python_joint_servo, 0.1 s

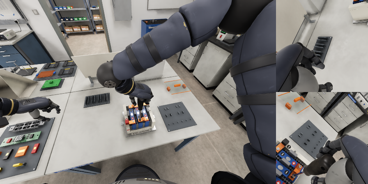R joints 127 -1 -117 108 112 -93 164, 405 -29 303, 0 0 -100, 32 -95 0, 37, tips 14 20 125, 24 72 126, 6 72 125, -10 43 57, -22 41 51. L joints 110 105 -112 122 97 -56 -21, 389 402 242, 0 0 -100, -82 57 0, 19, tips 15 -23 125, 16 -70 125, 6 -43 74, -10 -40 66, -21 -39 59. Torso joints 864. Base. Camera 129 -2 674, 67 -4 -74, -5 -100 0
right.servo_j([2.217, -0.012, -2.044, 1.884, 1.949, -1.619, 2.858])
right.gripper.move(0.037)
right.move_thumb(0.014, 0.020, 0.125)
right.move_index(0.024, 0.072, 0.126)
right.move_middle(0.006, 0.072, 0.125)
right.move_ring(-0.010, 0.043, 0.057)
right.move_little(-0.022, 0.041, 0.051)
left.servo_j([1.927, 1.828, -1.952, 2.123, 1.694, -0.972, -0.367])
left.gripper.move(0.019)
left.move_thumb(0.015, -0.023, 0.125)
left.move_index(0.016, -0.070, 0.125)
left.move_middle(0.006, -0.043, 0.074)
left.move_ring(-0.010, -0.040, 0.066)
left.move_little(-0.021, -0.039, 0.059)
torso.move(0.864)
base.move(0.000, 0.000, 0.000)

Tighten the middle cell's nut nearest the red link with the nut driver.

right.servo_j([2.226, 0.088, -1.992, 2.091, 1.653, -1.534, 2.579])
right.gripper.move(0.044)
right.move_thumb(0.015, 0.017, 0.125)
right.move_index(0.024, 0.077, 0.125)
right.move_middle(0.006, 0.075, 0.125)
right.move_ring(-0.010, 0.041, 0.060)
right.move_little(-0.021, 0.040, 0.055)
left.servo_j([1.928, 1.832, -1.949, 2.124, 1.696, -0.976, -0.369])
left.move_thumb(0.016, -0.023, 0.125)
left.move_index(0.015, -0.070, 0.125)
left.move_middle(0.006, -0.044, 0.074)
